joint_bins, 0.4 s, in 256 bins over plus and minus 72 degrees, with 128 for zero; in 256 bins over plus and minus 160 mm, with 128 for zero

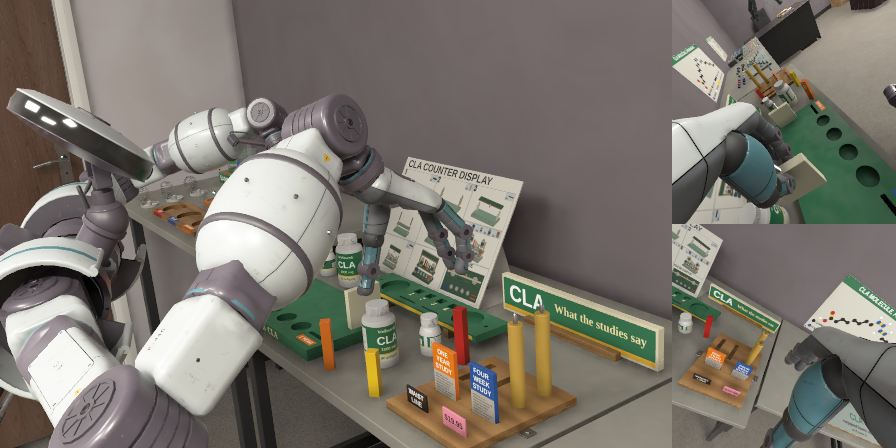R joints 136 75 -65 121 91 -87 33, 615 -329 333, 0 0 -100, 97 26 0, 119, tips 21 -14 152, 30 130 154, 6 130 155. L joints 142 94 -88 113 124 -81 -46, 532 461 210, 1 -1 -100, -37 93 -1, 8, tips 22 -41 152, 34 -70 154, 9 -70 154. Torso joints 287. Base. Camera 367 -1384 744, 13 95 -29, 98 -17 -10

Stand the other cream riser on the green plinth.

128 128 128 128 128 128 128 255 128 128 128 128 128 128 128 128 128 130 140 116 124 126 126 110 0 128 128 128 128 128 128 128 128 128 129 128 128 128
